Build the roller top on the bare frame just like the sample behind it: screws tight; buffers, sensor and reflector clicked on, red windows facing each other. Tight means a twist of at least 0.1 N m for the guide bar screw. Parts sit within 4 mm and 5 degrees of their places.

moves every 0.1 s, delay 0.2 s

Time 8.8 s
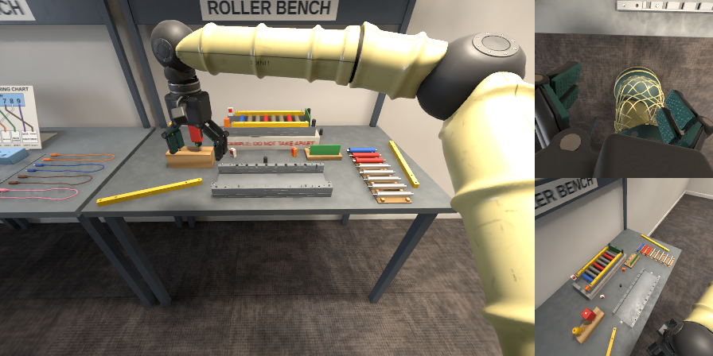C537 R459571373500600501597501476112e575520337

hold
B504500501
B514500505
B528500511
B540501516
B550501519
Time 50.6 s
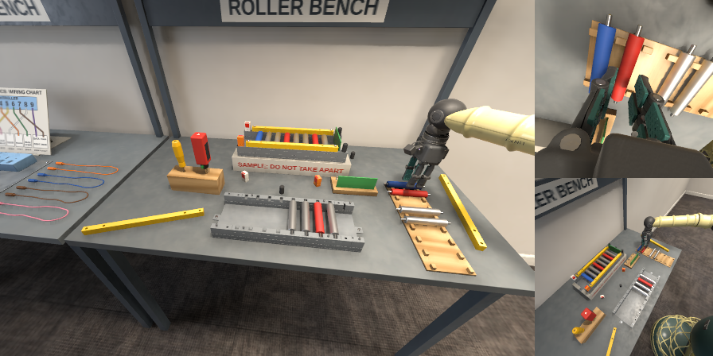C537 R630615404500600500489500401028e666549290

R503524499
R502523500
R500519500e502511501
R499514500
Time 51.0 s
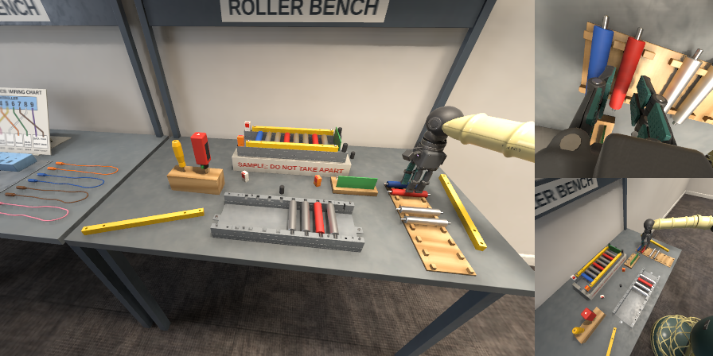C537 R631622404500600500489500401034e667552290

R500508500
R500502500
hold
hold
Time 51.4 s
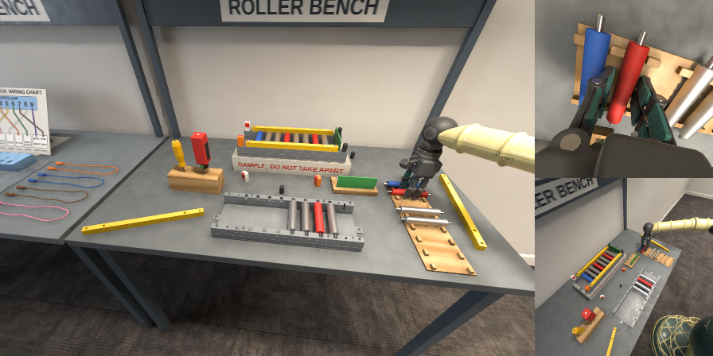C537 R632628404500600500489500401034e667555290

R499499500500500499466
hold
hold
hold
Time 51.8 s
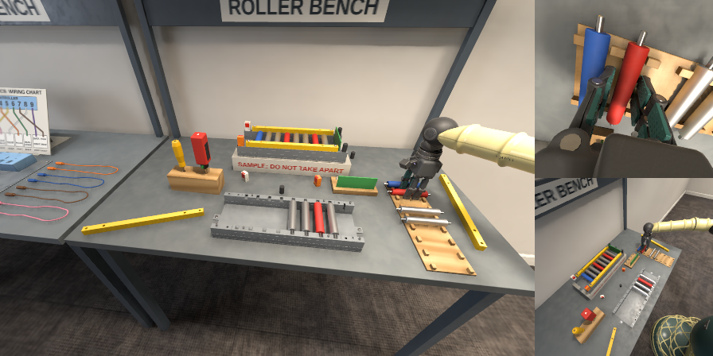C537 R632628404500600500489500401034e667555290

R499497500
R499487500
R497475499
R488463497500497500500
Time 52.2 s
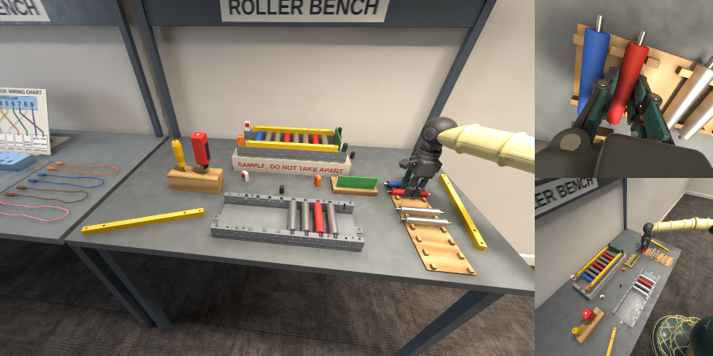C537 R632628404501600500489500401024e667555290

R476458494500493500500
R460462490500487500500
R449473486500481500500
R443484485499477500500
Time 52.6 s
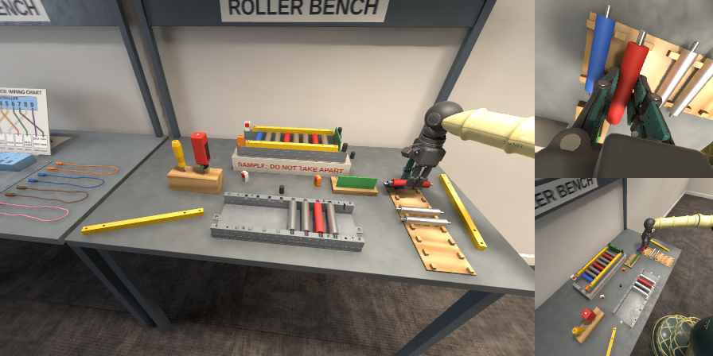C537 R627614402501600500494500400024e666549289

R441491485499476501500e491496512
R439496484499475501500e490498514
R439499483499475501500e488497516
R439499484500475501500e486496518
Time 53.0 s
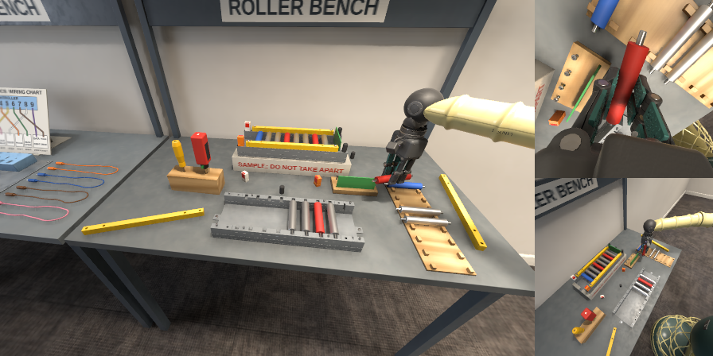C537 R603606396501600500525500403024e663544292

R439500484500475501500e484497520
R439500484499474500500e481497523
R440500484499475500500
R439500484499475501500
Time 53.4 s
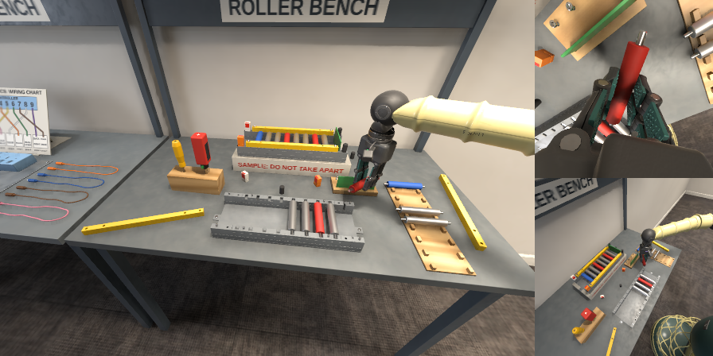C537 R577606389501600501559500419024e657542299

R439501484500475501500
R439501484500475501500
R440501484500475501500
R440503484500476501500
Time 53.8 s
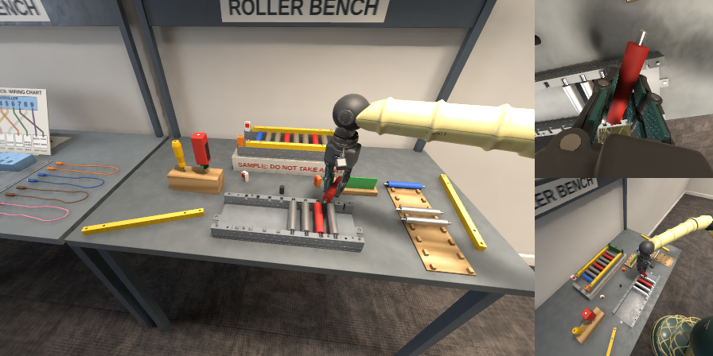C537 R551606382501600500585499447024e647540310

R441506484500478501500e466504529
R446512486499483500500
R455517488499490500500
R472519493500495501500
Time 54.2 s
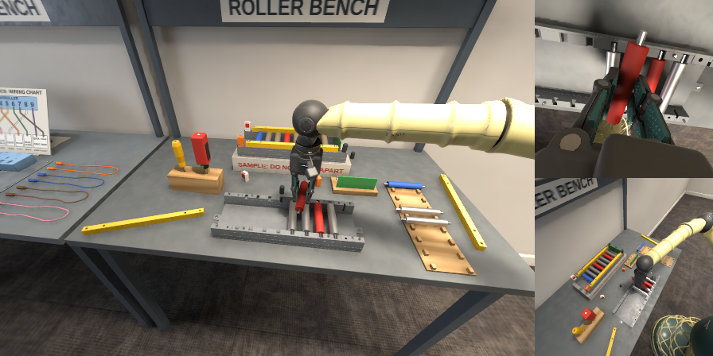C537 R526608375501600501598499480024e633540322

R488518496
R498511499
R500504500
hold
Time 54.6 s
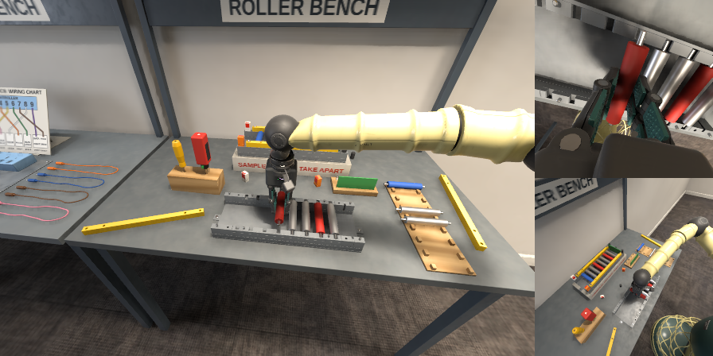C537 R513615371501600500600499490024e624542329

hold
hold
hold
hold
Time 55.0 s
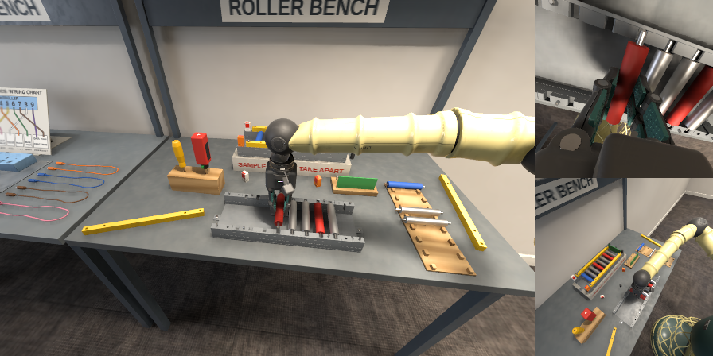C537 R512617371500600500599500490024e624543329

R501500500
hold
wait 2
R499503500
R500507500
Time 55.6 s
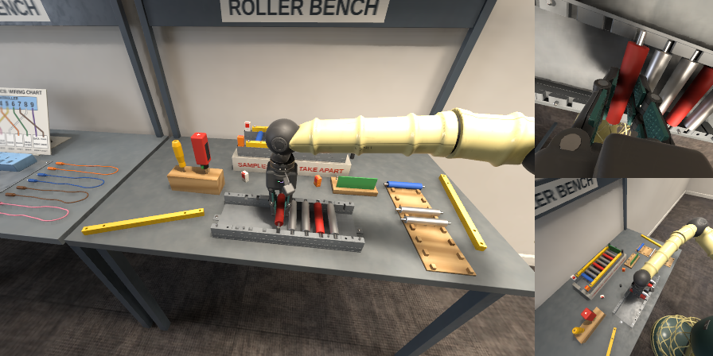C537 R513617371500600500599500490024e624543329

R500510500
R500509500
R500509499
R500508500
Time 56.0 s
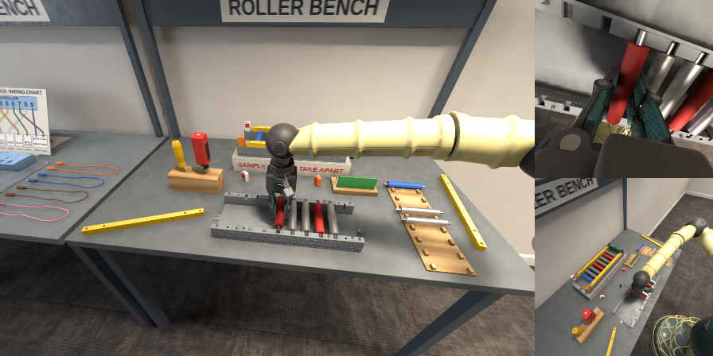C537 R513620371500600500599500490024e624545330

R500505500
hold
R499500499
hold
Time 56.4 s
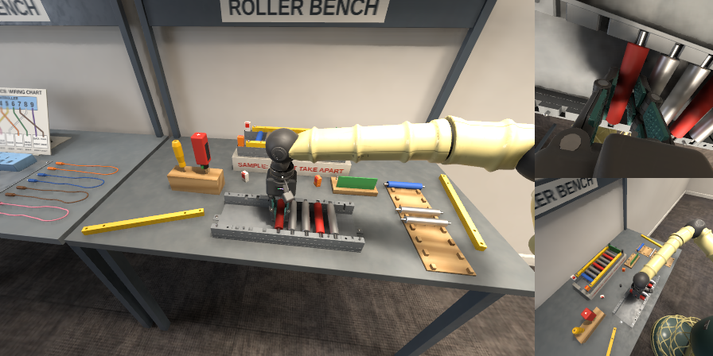C537 R513623371500600500599500490024e624546330

hold
hold
R500500500500501500514
R500500500500500500505
R500499500500500500500
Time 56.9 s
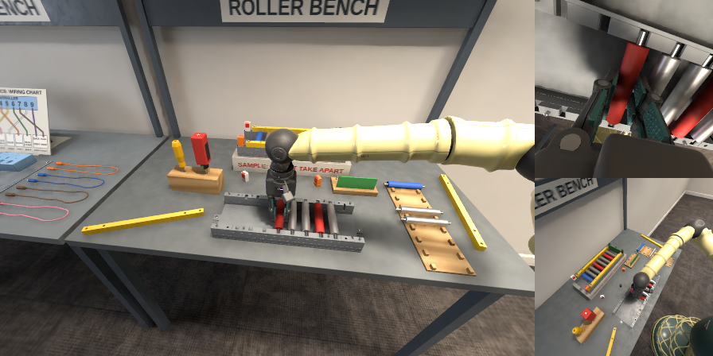C537 R513623371500600500599500490024e624546330

hold
hold
hold
R500494500
R500483500
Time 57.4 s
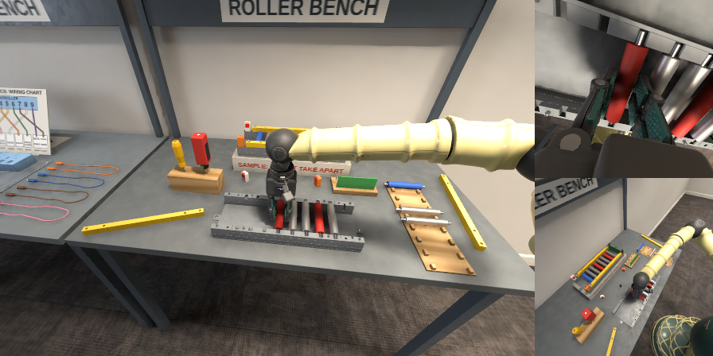C537 R513623371500600500599500489029e624546330

R511475500500501500500
R530474500500504500500
R548480499500511500500e536495472
R557488499500519500500
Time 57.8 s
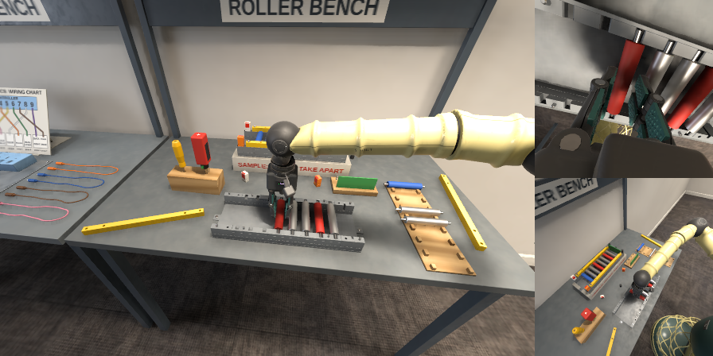C537 R515617371500600500599500489029e626543328

R559494499499524500500
R559497499499527499500
R559499498500528499500
R559499499500528499500e535503462
